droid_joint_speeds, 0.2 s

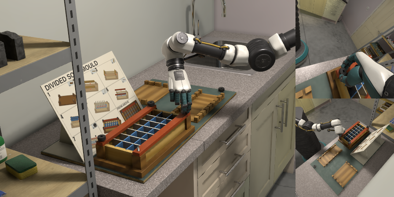R joints 53 21 56 52 -106 -78, 573 -322 114, 0 0 -100, 21 98 0, 21, tips 15 28 124, 23 64 125, 7 64 126, -10 41 64, -21 39 58. Torso joints 451. Base. Camera 1198 1099 815, -30 -87 -39, -94 35 -6

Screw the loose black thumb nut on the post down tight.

[-0.75, 0.13, 1.26, -0.12, 0.67, 1.75, 0.94, 0.000, 0.000, 0.000, 0.000, 0.000, 0.000, 0.000, 0.000, 0.000, 0.000, 0.000, -0.007, 0.000, 0.000, -0.007, 0.000, 0.000, 0.000, 0.00]
